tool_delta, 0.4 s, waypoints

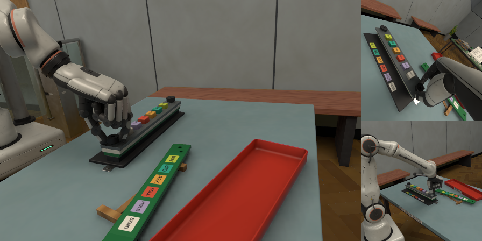R -195 259 586, 0 100 0, 100 0 9, 11, tips 21 44 177, 21 90 178, 9 64 89, -14 61 80, -32 59 72. Base. Camera 1182, -3 37 93, 100 9 0

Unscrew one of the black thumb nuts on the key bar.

R500499500500500500504t500497500i500503500m500500500r499500501l501500500 B500500500
